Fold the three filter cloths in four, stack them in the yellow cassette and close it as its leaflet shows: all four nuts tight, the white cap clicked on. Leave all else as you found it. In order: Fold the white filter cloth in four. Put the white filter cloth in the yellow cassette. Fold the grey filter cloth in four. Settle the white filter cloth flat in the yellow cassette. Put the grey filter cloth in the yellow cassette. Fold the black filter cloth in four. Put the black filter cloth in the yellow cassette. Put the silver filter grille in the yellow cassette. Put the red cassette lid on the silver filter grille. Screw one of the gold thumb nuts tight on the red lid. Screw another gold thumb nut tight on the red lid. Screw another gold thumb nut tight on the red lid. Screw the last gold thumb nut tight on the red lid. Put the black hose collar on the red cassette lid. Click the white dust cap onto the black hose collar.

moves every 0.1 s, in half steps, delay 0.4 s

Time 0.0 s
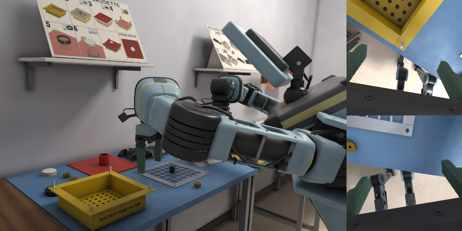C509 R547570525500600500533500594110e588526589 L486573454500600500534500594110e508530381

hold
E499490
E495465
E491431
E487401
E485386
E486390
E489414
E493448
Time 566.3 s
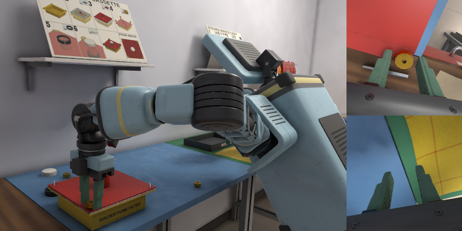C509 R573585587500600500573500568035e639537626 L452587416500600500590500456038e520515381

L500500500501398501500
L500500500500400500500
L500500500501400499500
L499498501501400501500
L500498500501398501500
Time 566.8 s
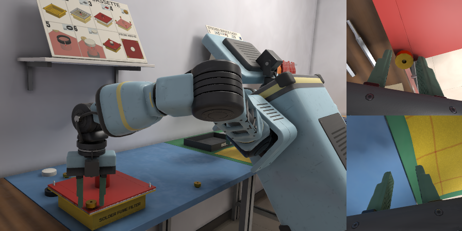C509 R573585587500600500573500568035e639537626 L452587416499600500589501546038e520509384

L500500500501414501500
L500500500500454500500
L500500500500486500500
hold
hold
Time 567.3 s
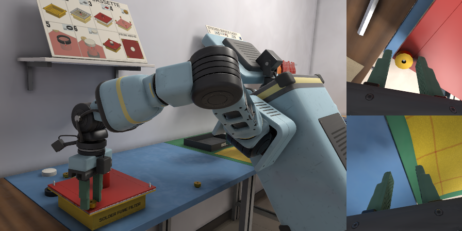C509 R573585587500600500573500568035e639537626 L452586416500600500517500599038e519503388

hold
L500500500500500500496
hold
L500500500500500500496
hold
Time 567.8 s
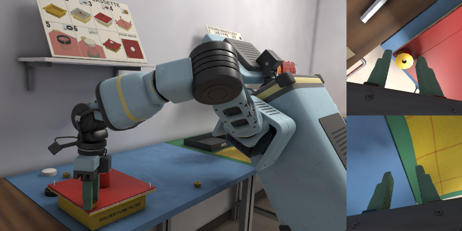C509 R573585587500600500573500568035e639537626 L452586416500600500505500600038e519503389

L500500500500500500496
hold
L500500500500500500496
hold
L500500500500500500496
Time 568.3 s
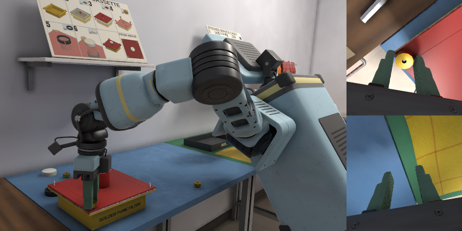C509 R573585587500600500573500568035e639537626 L452586416500600500504500600027e519503389

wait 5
L500500500500512500500
L500500500500544500500
L500502500499570499500
L500502500499580499500
L500502500499580499500
L499500499500580500500
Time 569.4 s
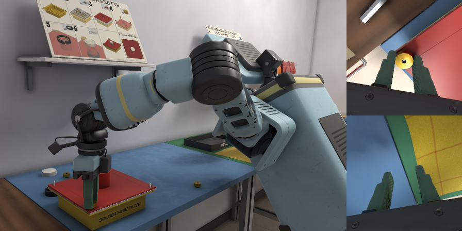C509 R573585587500600500573500568035e639537626 L452586416499600500512500599027e520504388

L500500500500476500500
hold
hold
L500500500500498500506
hold
